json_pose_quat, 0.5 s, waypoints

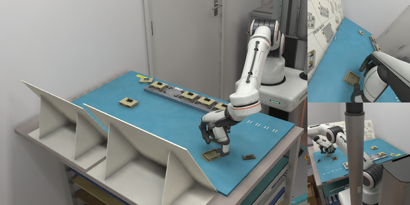R 700 120 38, 0 -2 -100, -38 -92 2, 30, tips 23 31 156, 23 102 158, 9 62 105, -14 57 94, -31 55 84. Base. Camera 1662 766 904, -62 -60 -50, -66 74 -7
{"arm": {"position": [0.700, 0.120, 0.038], "rotation": [0.009, 0.981, -0.196, 0.003], "gripper": 0.030, "thumb": [0.023, 0.031, 0.156], "index": [0.023, 0.102, 0.158], "middle": [0.009, 0.062, 0.105], "ring": [-0.014, 0.057, 0.094], "little": [-0.031, 0.055, 0.084]}, "base": [0.000, 0.000, 0.000]}

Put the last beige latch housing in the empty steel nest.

{"arm": {"position": [0.707, 0.120, 0.026], "little": [-0.030, 0.055, 0.084]}}
